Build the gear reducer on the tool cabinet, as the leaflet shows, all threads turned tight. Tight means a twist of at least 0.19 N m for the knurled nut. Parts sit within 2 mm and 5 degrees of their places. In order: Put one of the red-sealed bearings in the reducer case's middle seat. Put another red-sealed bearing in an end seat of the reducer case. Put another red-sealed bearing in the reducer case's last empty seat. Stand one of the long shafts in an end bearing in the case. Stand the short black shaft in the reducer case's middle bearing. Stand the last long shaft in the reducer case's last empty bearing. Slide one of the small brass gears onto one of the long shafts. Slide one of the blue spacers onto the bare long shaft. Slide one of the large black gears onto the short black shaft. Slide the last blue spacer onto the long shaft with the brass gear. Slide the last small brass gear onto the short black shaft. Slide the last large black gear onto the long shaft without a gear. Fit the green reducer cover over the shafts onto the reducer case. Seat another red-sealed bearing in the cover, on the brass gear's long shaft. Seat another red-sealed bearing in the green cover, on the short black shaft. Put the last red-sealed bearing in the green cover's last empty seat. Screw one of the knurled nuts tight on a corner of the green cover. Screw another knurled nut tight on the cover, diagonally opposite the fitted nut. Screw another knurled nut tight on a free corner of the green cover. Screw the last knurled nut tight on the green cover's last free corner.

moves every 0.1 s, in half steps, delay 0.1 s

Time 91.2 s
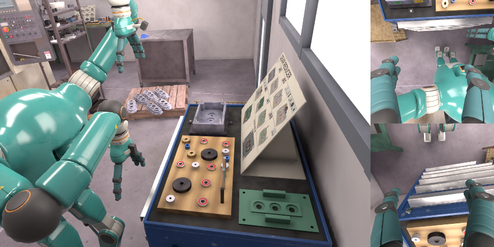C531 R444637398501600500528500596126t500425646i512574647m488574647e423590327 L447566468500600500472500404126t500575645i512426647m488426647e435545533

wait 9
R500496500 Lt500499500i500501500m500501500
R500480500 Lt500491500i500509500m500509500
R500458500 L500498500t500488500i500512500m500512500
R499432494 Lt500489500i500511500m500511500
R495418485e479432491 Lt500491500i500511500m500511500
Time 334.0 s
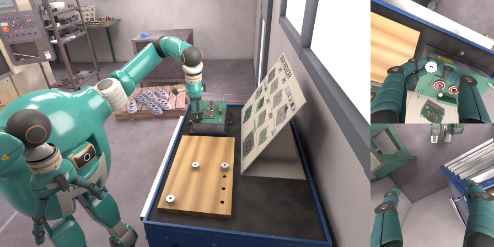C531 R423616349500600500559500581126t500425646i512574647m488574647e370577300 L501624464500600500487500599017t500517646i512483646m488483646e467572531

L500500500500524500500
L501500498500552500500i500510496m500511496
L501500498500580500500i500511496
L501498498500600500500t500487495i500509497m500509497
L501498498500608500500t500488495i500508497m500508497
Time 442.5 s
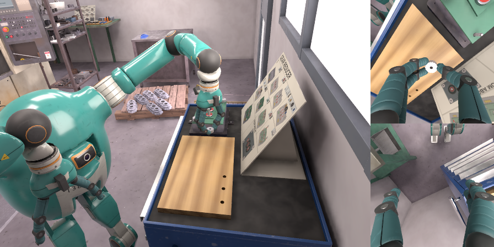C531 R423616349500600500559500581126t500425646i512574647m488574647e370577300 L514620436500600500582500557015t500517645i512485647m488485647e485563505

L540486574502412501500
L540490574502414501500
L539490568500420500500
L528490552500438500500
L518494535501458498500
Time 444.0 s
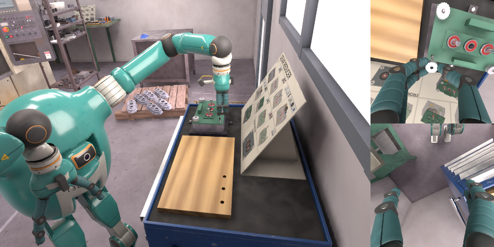C531 R423616349500600500559500581126t500425646i512574647m488574647e369577300 L524618459500600500504500600015t500517646i512485647m488485646e479568518

L494522501
L500512500
hold
hold
L500500500
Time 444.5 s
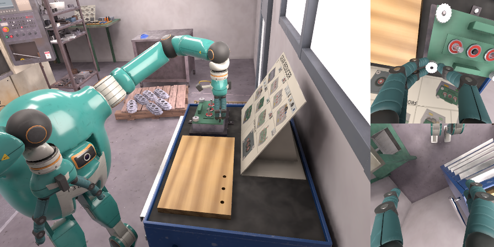C531 R423616349500600500559500581126t500425646i512574647m488574647e369577300 L523621460500600500504500600015t500517646i512485647m488485646e478570520

L500502500
L500506500
L500510500
L500512500
L500512500
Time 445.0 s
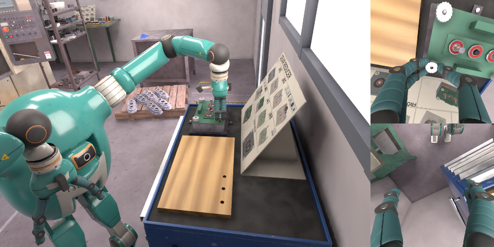C531 R423616349500600500559500581126t500425646i512574647m488574647e369577300 L523623460500600500504500600015t500517646i512485647m488485646e478570520

hold
Lt500485494i500510497m500511496
hold
hold
L500500500500526500500t500483493i500512496m500513495
L502500501500554500500t500482492i500513495
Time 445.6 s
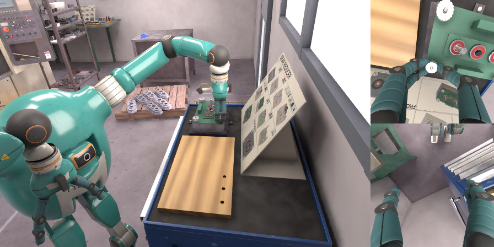C531 R423616349500600500559500581126t500425646i512574647m488574647e369577300 L523624460500600500506500600015t500517646i512486647m488485646e478570520

L502500501500580500500
L503500499500600500500
L503500499501610498500
L503500499501612498500
L501500498500612500500e498496499
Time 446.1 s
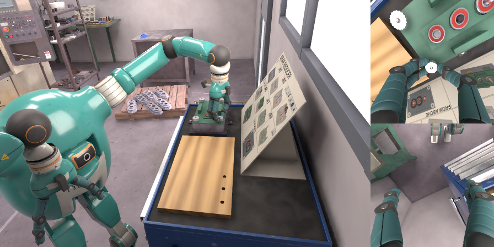C531 R423616349500600500559500581126t500425646i512574647m488574647e369577300 L524624460500600501579499561014t500517645i512486647m488485646e479571520

L501500498500612500500
L501500498500612500500
L499500497500612500500
L499500497500612500500
L499500497500612500500
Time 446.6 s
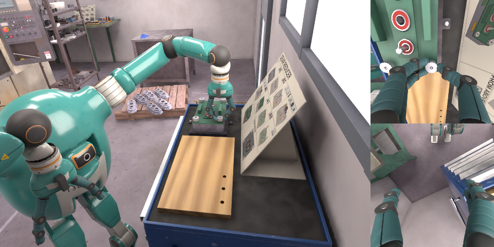C531 R423616349500600500559500581126t500425646i512574647m488574647e369577300 L524624459500600501593500463014t500517645i512486647m488485646e479570519

L499500497500612500500e498496499
L498500499498612499500
L497500498498612499500
L498500499500612500500
L497500501500612500500
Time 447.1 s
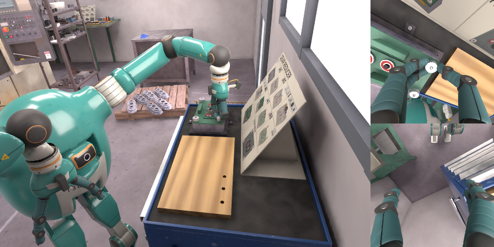C531 R423616349500600500559500581126t500425646i512574647m488574647e370577300 L524624459501600500515500401014t500517645i512486647m488485646e479570519

L497500501500612500500
L497500501500612500500
L497500501500612500500
L496498502500612500500e498496499
L498498503500610500500
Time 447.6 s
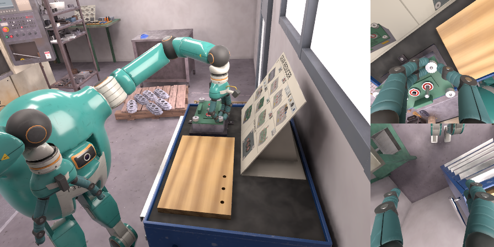C531 R423616349500600500559500581126t500425646i512574647m488574647e370577300 L523624459500600500422501438014t500517645i512485647m488485646e479571520

L498500503500610500500
L498500503500612500500
L500498504500612500500
L501498503500608500500t500487495i500510496m500511496
L501500503500592500500t500495499i500503499m500504499
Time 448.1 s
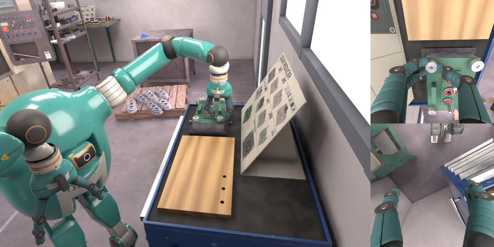C531 R423616349500600500559500581126t500425646i512574647m488574647e369577300 L523624459500600500406500535014t500517645i512485647m488485646e479571520

L501500503500564500500t500501500i500499500m500499500
L501500503502512501500t500502500i500498500m500498500
L500500500502462501500t500503500i500497500m500497500
L500500500500424500500t500504500i500497500m500496500
L498500499500400500500t500504499i500495499m500496499e494494501
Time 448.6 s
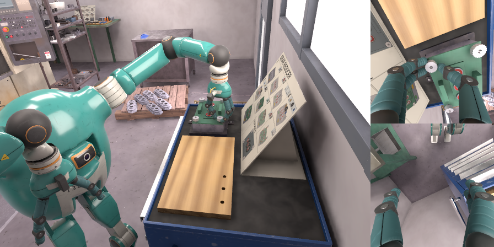C531 R423616349500600500559500581126t500425646i512574647m488574647e369577300 L523624459500600501413500550020t500520646i512482647m488482647e479571520

L499500497500392500500t500502500i500497500m500497500
L500498496500390500500t500501500
L501500498500390500500
L501500498500390500500
L501500498500390500500
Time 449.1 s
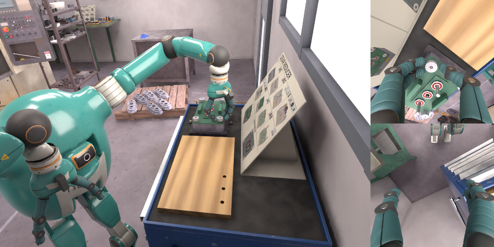C531 R423616349500600500559500581126t500425646i512574647m488574647e370577300 L523624459500600500412500453027t500522646i512478647m488478647e479571520

L501500498500390500500i500500499
L503500499500390500500
L502500501500390500500e498494499
L500500500500390500500
L501498498500390500500
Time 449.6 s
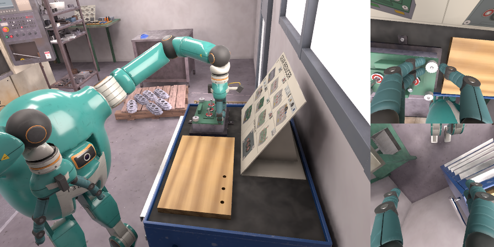C531 R423616349500600500559500581126t500425646i512574647m488574647e369577300 L523624459500600500495500400027t500523646i512478646m488478647e479571519

L502502501502390501500
L502500501500390500500
L502500501500390500500
L502500501500390500500
L502500501500390500500
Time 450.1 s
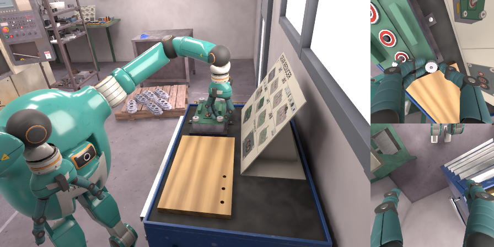C531 R423616349500600500559500581126t500425646i512574647m488574647e369577300 L524624459500600500583500444027t500523646i512478646m488478647e479570519

L501500503500390500500e494494501
L499500502500390500500
L499498502500390500500
L499502502500388500500
L499502502500388500500
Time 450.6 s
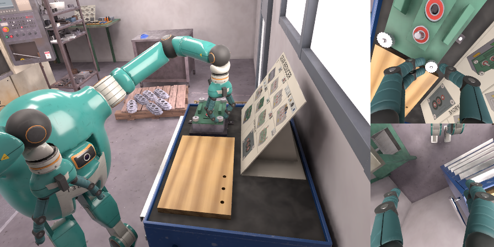C531 R423616349500600500559500581126t500425646i512574647m488574647e370577300 L524624460501600500591499542027t500523646i512478646m488478647e479570519

L499500502499390502500
L499498502499390502500
L497500501500390500500
L497500501500394500500t500495500i500504500m500505500
L498500499500410500500
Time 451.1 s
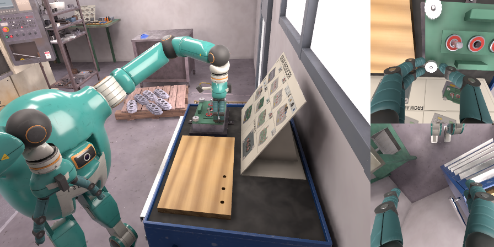C531 R423616349500600500559500581126t500425646i512574647m488574647e370577300 L523624460501600500511500599027t500522646i512478646m488478647e478571520

L500500500500432500500t500495500i500504500m500506500
L500500500500464500500t500495500i500504500m500506500
L500500500500488500500t500499500i500504501m500506500
Lt500495498i500502499m500503498
Lt500489495i500507497m500508496
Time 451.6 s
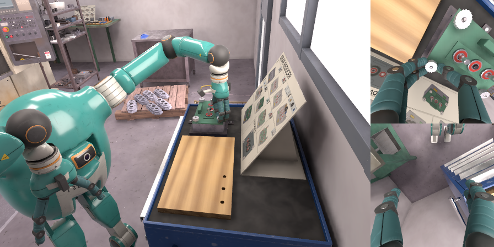C531 R423616349500600500559500581126t500425646i512574647m488574647e370577300 L523624460501600500470500595018t500518646i512483647m488484648e478571520

L500502500500504500500t500482492i500511495m500512494
L500500500500526500500i500512495m500513495
L500498500500552500500t500483493
L500500500500578500500i500511496
L501500498500598500500m500513495
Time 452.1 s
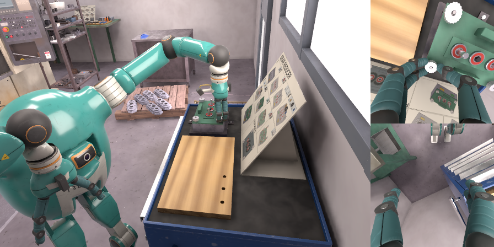C531 R423616349500600500559500581126t500425646i512574647m488574647e370577300 L523624460500600501497499600015t500516645i512484646m488484646e478571520

L501498498500608500500
L501498498500610500500
L501500498500612500500
L499498497500612500500
L499498497500610500500
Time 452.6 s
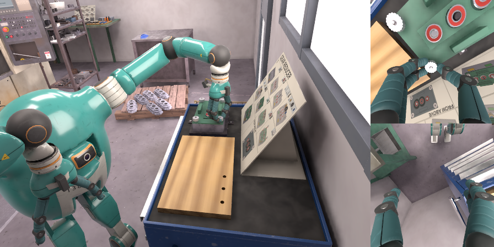C531 R423616349500600500559500581126t500425646i512574647m488574647e370577300 L524625460500600500583500556015t500516645i512484646m488484646e479571520

L499498497500610500500
L499498497500610500500e499494497
L498498496500610500500
L497498498500610500500
L497498498500612500500
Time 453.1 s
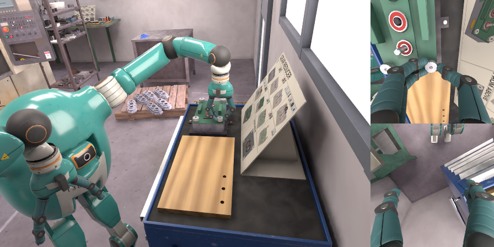C531 R423616349500600500559500581126t500425646i512574647m488574647e369577300 L524625459500600500591500459015t500516645i512484646m488484646e479571519

L497498498500612500500
L497498498498610499500
L496498500498610499500
L497498501500610500500
L497498501501610498500
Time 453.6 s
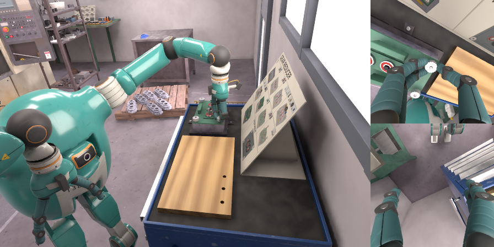C531 R423616349500600500559500581126t500425646i512574647m488574647e369577300 L523625459500600500511500401015t500516645i512484646m488484646e479572520

L497498501500610500500
L496498502500610500500e496494500
L496498502500610500500
L499498502500610500500
L499498502500610500500
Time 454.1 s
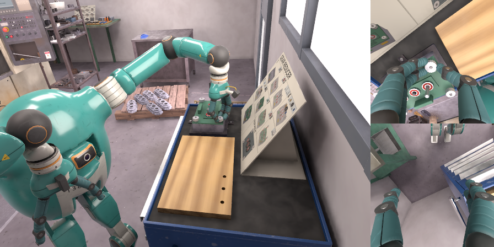C531 R423616349500600500559500581126t500425646i512574647m488574647e370577300 L523625459500600501421500439015t500516645i512484646m488484646e479571520

L499498502500610500500
L501498503500610500500
L501498503500610500500
L501498503500608500500t500488495i500509497m500510497
L501498503500590500500t500496498i500503499m500503499
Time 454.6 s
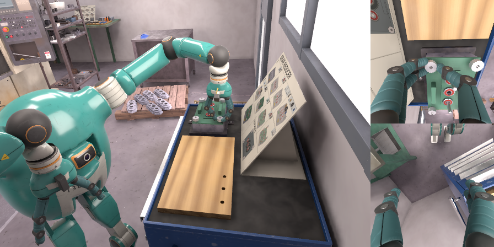C531 R423616349500600500559500581126t500425646i512574647m488574647e370577300 L523625459500600501407500536015t500516645i512484646m488484646e479572520

L502498501500564500500t500501500i500499500m500499500
L500498500500512500500t500502500i500498500m500498500
L498498499500462500500t500503500i500497500m500497500
L498500499500424500500t500503500i500497500m500497500
L498500499500400500500e498494499
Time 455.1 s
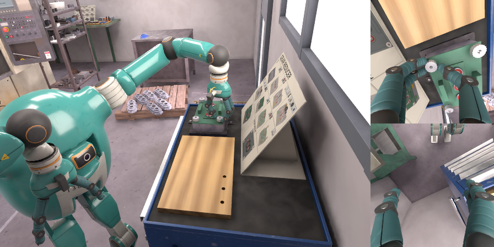C531 R423616349500600500559500581126t500425646i512574647m488574647e370577300 L523624459500600500413500550021t500519645i512481646m488481647e479572520

L501500498500392500500i500499500
L501500498500390500500t500501500m500499500
L501502498499390502500t500501500m500499500
L501500498500390500500t500501500i500499500
L501500498500390500500t500501500m500499500
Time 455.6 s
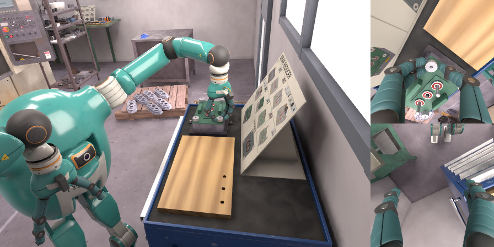C531 R423616349500600500559500581126t500425646i512574647m488574647e369577300 L523624459500600500412500453025t500522646i512480646m488479647e479572520

L499500497500390500500
L501500498500390500500
L503500499500390500500
L503500499500390500500e496494500
L502500501500390500500
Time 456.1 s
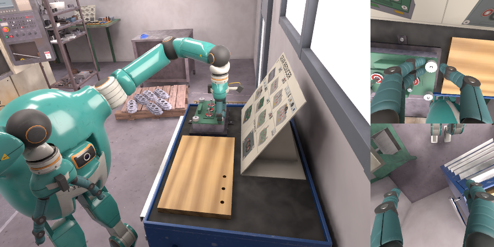C531 R423616349500600500559500581126t500425646i512574647m488574647e369577300 L523625459500600500495500400026t500522646i512479646m488479647e479572520

L500498500500390500500
L502500501500388500500
L502500501500390500500
L502500501500390500500
L501500503500390500500
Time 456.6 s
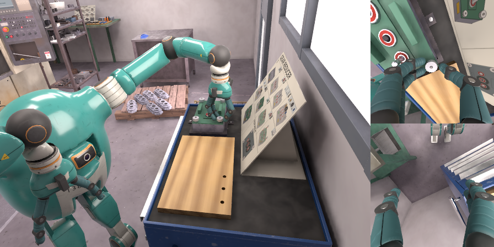C531 R423616349500600500559500581126t500425646i512574647m488574647e370577300 L524624459500600500583500444026t500522646i512479646m488479647e479571519

L501500503500390500500
L499500502500390500500
L499500502500390500500e498494499
L499500502499390502500
L500498500500390500500
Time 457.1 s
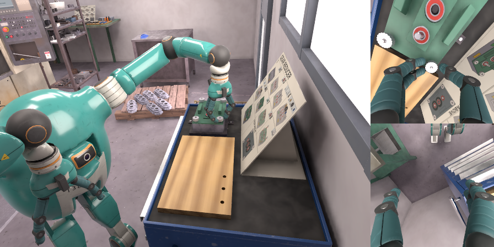C531 R423616349500600500559500581126t500425646i512574647m488574647e369577300 L524624459501600500591499542026t500522646i512479646m488479647e479571520

L499502502502390501500
L497500501500390500500
L497500501500390500500
L499500502500392500500t500496500i500504500m500505500
L500500500500410500500t500495500m500506500
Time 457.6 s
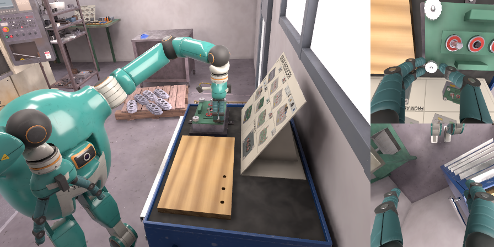C531 R423616349500600500559500581126t500425646i512574647m488574647e369577300 L523624460500600501512499599026t500522646i512479646m488479647e479571520

L498500499500432500500t500495500i500504500
L498500499500462500500t500495500i500504500m500503500
Lt500499500i500504500m500500499
Li500504500
Lt500493498i500504499m500507498
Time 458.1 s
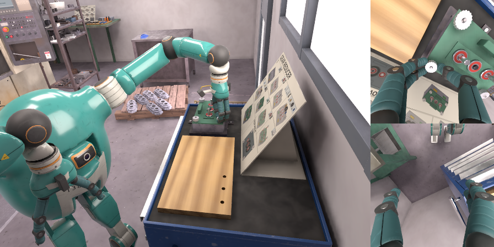C531 R423616349500600500559500581126t500425646i512574647m488574647e369577300 L523624460500600501470499595018t500518646i512483647m488482647e479571520

L500500500500504500500t500487495i500507497m500512497
L500500500500526500500t500488495m500510497
L500500500500552500500t500487495i500507497m500510497
L501500498500580500500t500487495i500507497m500511496
L503500499500600500500
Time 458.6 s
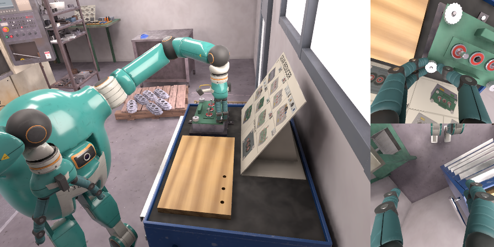C531 R423616349500600500559500581126t500425646i512574647m488574647e369577300 L523624460500600501497499600015t500517646i512485646m488484647e479572520

L501500498499608502500i500508497
L501500498500610500500t500486494m500512496
L502500497500610500500t500485494
L500500496500610500500t500484493i500510496m500513495
L500498496500610500500t500483492i500511496m500514495
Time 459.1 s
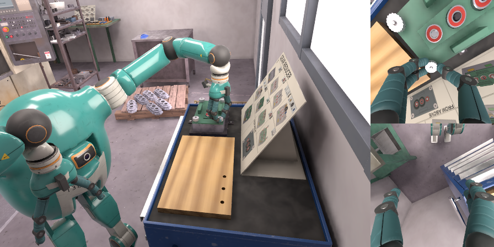C531 R423616349500600500559500581126t500425646i512574647m488574647e369577300 L524625460500600501583500556015t500517645i512485646m488484647e479572520

L499500497500610500500
L498500496500610500500
L498498496500612500500e498494499
L498498496500612500500
L498498496500610500500
